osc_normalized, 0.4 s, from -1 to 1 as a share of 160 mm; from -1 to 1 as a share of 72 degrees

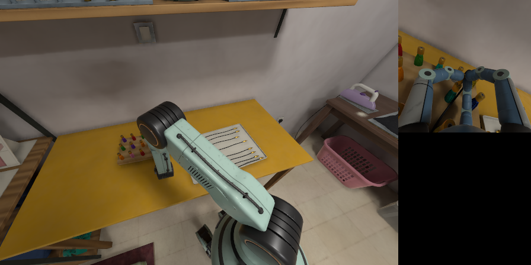R 603 71 105, 96 -29 -3, -29 -96 -3, 4, tips 0 -11 132, 8 6 132, -3 8 132. Base. Head -34 49. Camera 37 166 713, 55 -37 -75, -56 -83 0

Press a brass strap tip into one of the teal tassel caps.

[-0.005, 0.005, -0.044, 0.020, 0.001, 0.000, 0.97, 0.000, 0.007, -0.007, -0.013, -0.006, -0.016, 0.011, -0.006, -0.017, 0.000, 0.000, 0.000, 0.000, 0.000]
